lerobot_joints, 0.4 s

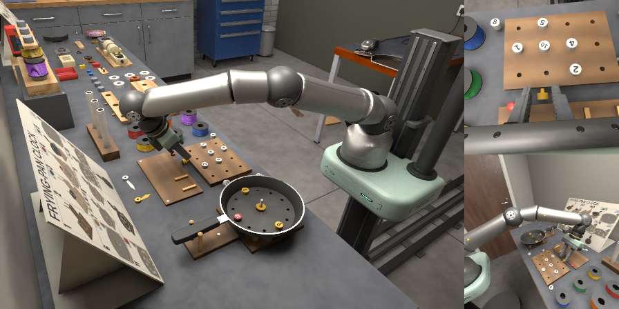R joints 7 66 -36 47 14 104 146, 576 -243 45, -57 -1 -82, -1 100 0, 29. Torso joints 451. Camera 915 482 600, -48 -67 -57, -84 54 6
{"j1.pos": 6.9, "j2.pos": 65.6, "j3.pos": -35.8, "j4.pos": 46.8, "j5.pos": 14.4, "j6.pos": 104.4, "j7.pos": 146.4, "grip.pos": 26, "t1.pos": 451.1}

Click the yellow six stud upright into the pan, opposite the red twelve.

{"j1.pos": 6.8, "j2.pos": 67.4, "j3.pos": -35.4, "j4.pos": 47.7, "j5.pos": 14.9, "j6.pos": 102.0, "j7.pos": 146.9, "grip.pos": 24, "t1.pos": 451.1}
